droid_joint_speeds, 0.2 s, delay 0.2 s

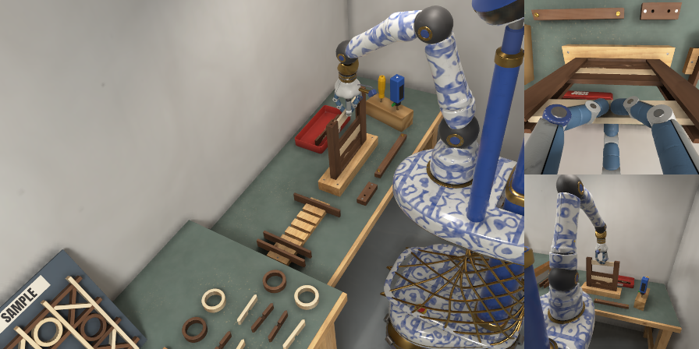R joints -8 11 -15 116 -1 48 -67, 457 -57 275, 7 -7 -99, 50 86 -2, 8, tips 0 -12 145, 9 3 144, -13 7 147. Torso joints 536. Base. Camera -240 1207 1395, 49 -53 -69, -82 -55 -15

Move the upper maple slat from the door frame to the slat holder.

[0.13, -0.01, 0.01, -0.05, 0.22, 0.10, -0.25, 1.00, 0.000, 0.000, 0.000, 0.000, 0.000, 0.000, 0.000, 0.000, 0.000, 0.000, 0.000, 0.000, 0.00]
